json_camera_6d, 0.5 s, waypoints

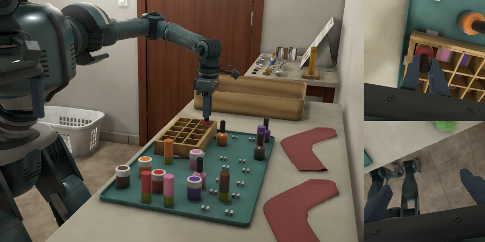R -293 -1 737, -2 94 33, -46 29 -84, 110. L 82 -27 1386, -2 94 33, -30 31 -90, 15. Base. Camera 520, 2 -94 -33
{"right": {"position": [-0.293, -0.001, 0.737], "rotation": [0.888, 0.168, -0.427, -0.459, 0.290, -0.840], "gripper": 0.110}, "left": {"position": [0.082, -0.027, 1.386], "rotation": [0.953, 0.116, -0.279, -0.301, 0.314, -0.900], "gripper": 0.015}, "base": [0.000, 0.000, 0.000]}

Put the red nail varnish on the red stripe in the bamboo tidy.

{"right": {"position": [-0.293, -0.001, 0.737], "rotation": [0.888, 0.168, -0.428, -0.459, 0.290, -0.840], "gripper": 0.110}, "left": {"position": [0.082, -0.027, 1.386], "rotation": [0.953, 0.116, -0.279, -0.301, 0.314, -0.900], "gripper": 0.030}, "base": [0.000, 0.000, 0.000]}
